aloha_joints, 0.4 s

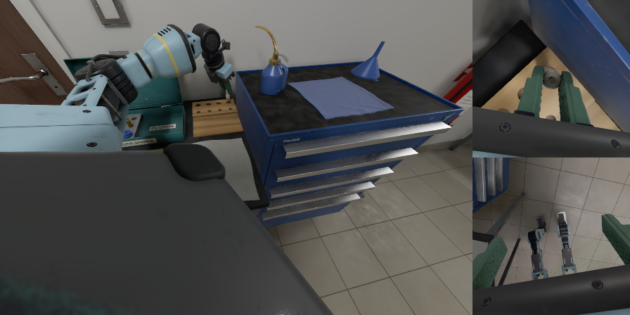R joints 155 20 -84 73 -63 115 -120, 499 -118 346, 1 0 -100, 0 -100 0, 110. L joints 100 81 -59 82 81 -77 10, 533 627 75, 39 7 -92, 19 -98 0, 19. Torso joints 356. Base. Head 54 49. Camera 177 64 394, 38 54 -75, 81 -58 0
[1.742, 1.419, -1.024, 1.427, 1.419, -1.343, 0.181, 0.17, 2.697, 0.357, -1.458, 1.266, -1.107, 2.007, -2.095, 1.00, 0.356, 0.000, 0.000, 0.000, 0.950, 0.852]

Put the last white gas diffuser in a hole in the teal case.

[1.766, 1.504, -0.995, 1.564, 1.396, -1.424, 0.375, 0.13, 2.698, 0.357, -1.458, 1.266, -1.107, 2.007, -2.096, 1.00, 0.356, 0.000, 0.000, 0.000, 0.950, 0.851]
